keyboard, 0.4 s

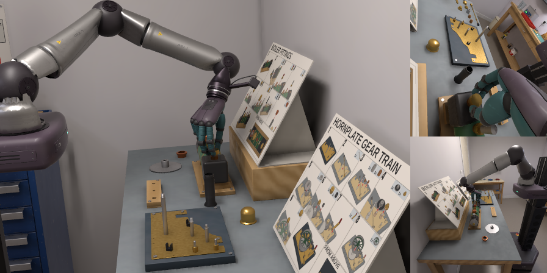R -4 463 1496, 1 100 0, -54 0 -84, 19, tips 15 30 124, 24 64 126, 6 63 125, -10 42 56, -22 42 51. Base. Camera 584, -2 27 96, 100 6 0

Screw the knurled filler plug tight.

> r1 s1 e43 x15
